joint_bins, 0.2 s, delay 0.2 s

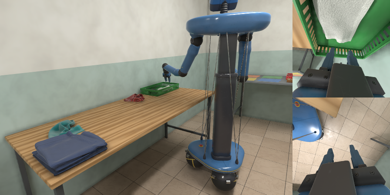R joints -7 -8 123 1 -107 -82, 402 -170 91, 15 4 -99, 99 -1 15, 50. L joints 35 25 81 22 -88 115, 590 473 115, 45 -15 -88, 51 85 12, 40. Torso joints 709. Base. Camera -1683 546 505, 96 9 -26, 8 -100 -5

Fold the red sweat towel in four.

128 128 128 128 128 128 135 127 129 130 128 126 130 225 128 128 128 128
